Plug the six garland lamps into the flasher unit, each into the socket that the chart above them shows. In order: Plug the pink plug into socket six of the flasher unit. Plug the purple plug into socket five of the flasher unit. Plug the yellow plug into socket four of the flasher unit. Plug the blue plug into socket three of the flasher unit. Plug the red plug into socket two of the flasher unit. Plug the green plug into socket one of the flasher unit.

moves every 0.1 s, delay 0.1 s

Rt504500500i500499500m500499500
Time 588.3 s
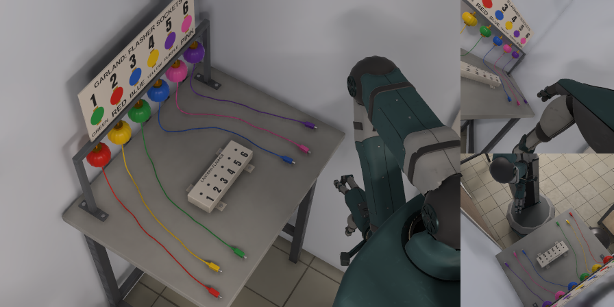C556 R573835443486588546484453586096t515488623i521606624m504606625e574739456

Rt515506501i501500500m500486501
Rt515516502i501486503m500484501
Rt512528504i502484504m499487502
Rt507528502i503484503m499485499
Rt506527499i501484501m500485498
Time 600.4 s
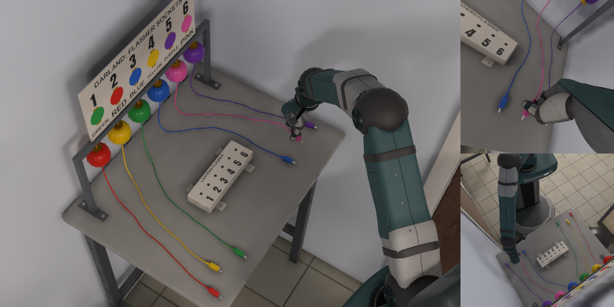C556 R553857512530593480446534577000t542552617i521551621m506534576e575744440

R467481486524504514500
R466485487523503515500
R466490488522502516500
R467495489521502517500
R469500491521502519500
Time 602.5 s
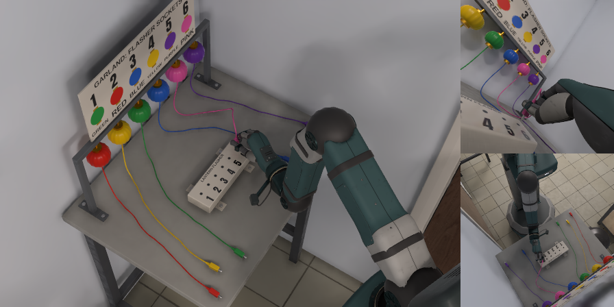C556 R515859507456561566478421558000t542552617i521551621m506534576e555763444

R499507497502499496500
R500509499
R500510500
R500511500500500500500
R499512501
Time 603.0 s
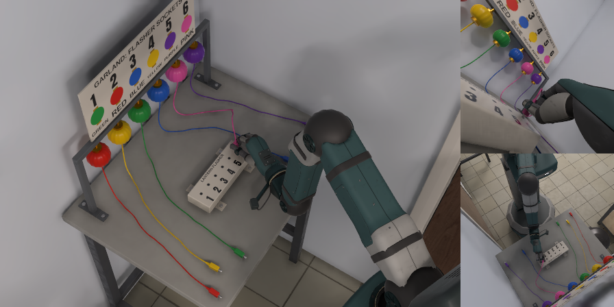C556 R515863507458561568475421555000t542554616i521553622m506534576e554767445

R499514501
hold
R500508501
hold
hold
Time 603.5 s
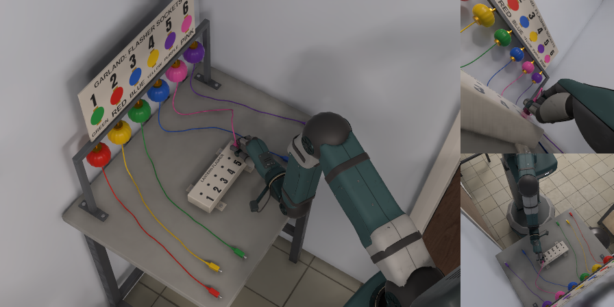C556 R515865506458560568475420555000t542556615i521555623m506534576e554769445

R500504502t494507497i500499500
R501501503
R501500503
R501500502500500499500
Rt494507497
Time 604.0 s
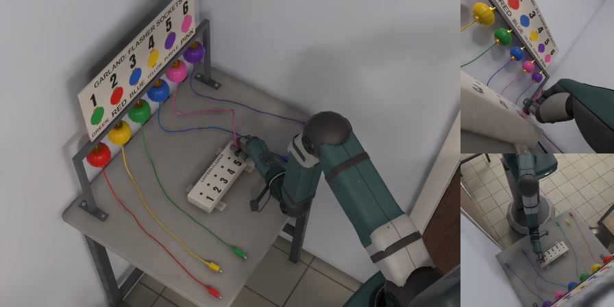C556 R515865507458561567475421556000t543556615i521556623m506534576e554768445

Rt496504499
Rt501496502i500499500
Rt502496502i499500500
Rt502496501i500501500
Rt503496501i501500500
Rt503496501i501500500
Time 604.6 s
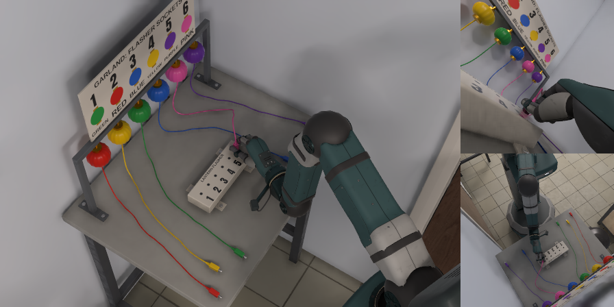C556 R515865507459561568475421556000t546553616i520557623m506534576e554768445

Rt503497501
Rt503499500
Rt503499500
hold
Rt503500500
Rt503500499
hold
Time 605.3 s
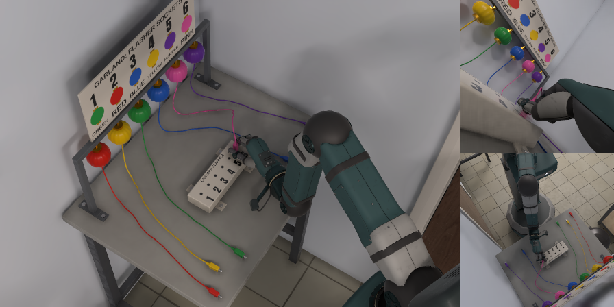C556 R515865507459561568475421556000t552549616i521557623m506534576e554768445

Rt502500499
R501500499t513502493
R505499494t513502493
R509498489500500499500t512502494
R511494487498500494500t505501497
R512490488496500488500t501500500
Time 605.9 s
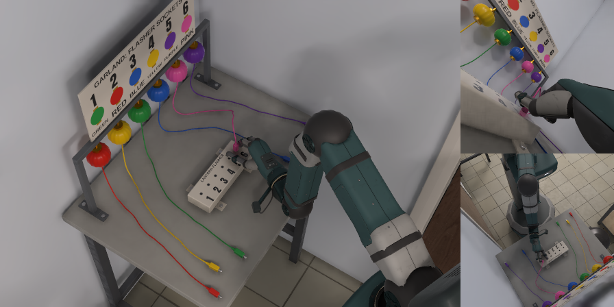C556 R517864505459561568474421556000t566551609i521557623m506534576e554767445

R513486492494500482500t496497503
R514485497492499477500t494496505
R515485504490498475500t494496505
R517484509489498474500t496497503
R520485515489497474500t497498502
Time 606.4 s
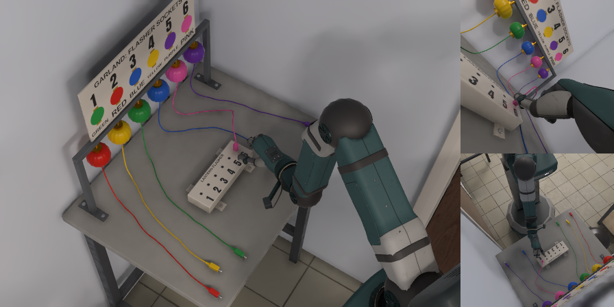C556 R525858502482579559450441563000t563548613i521557623m506534576e561747437

R523487521488497475500
R526489527487496476500
R529491532486495476500
R531495536485494477500
R532499539484494479500
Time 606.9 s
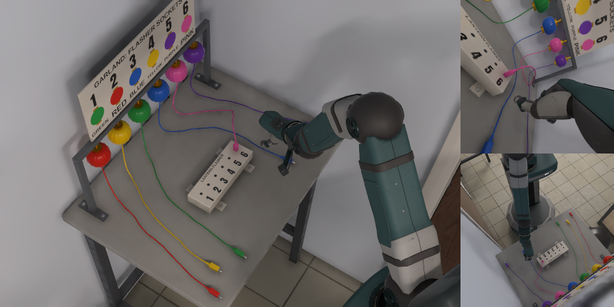C556 R538853513517590541428483567000t560546615i521557623m506534576e571735430

R532503540483492480500
R532506540482490481500
R528510536481489483500
R522513530482488486500
R514512521485488489500
